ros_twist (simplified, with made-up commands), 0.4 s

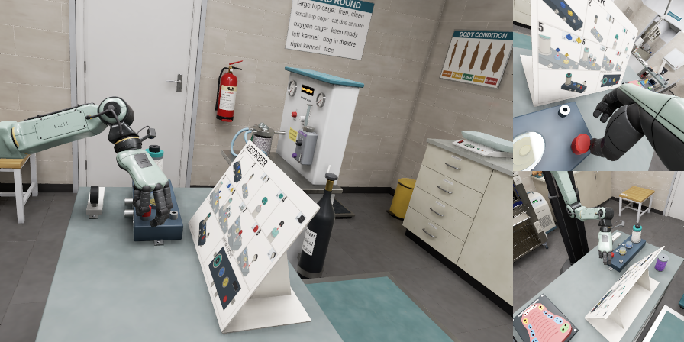R 600 200 80, 0 0 -100, 93 -36 0, 43, tips 14 27 147, 31 89 150, 8 89 150, -13 48 80. Base. Camera 1039 -527 524, -23 92 -33, 95 29 15

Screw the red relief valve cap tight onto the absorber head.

twist: {linear: {x: -0.027, y: 0.038, z: 0.001}, angular: {x: 0.00, y: 0.00, z: 0.00}}
gripper: {position: 0.053}
thumb: {thumb_x: 0.011, thumb_y: -0.008, thumb_z: 0.002}
index: {index_x: 0.000, index_y: 0.000, index_z: 0.000}
middle: {middle_x: 0.000, middle_y: 0.000, middle_z: 0.000}
ring: {ring_x: 0.000, ring_y: 0.000, ring_z: 0.000}
cmd_vel: {linear: {x: 0.000, y: 0.000}, angular: {z: 0.000}}
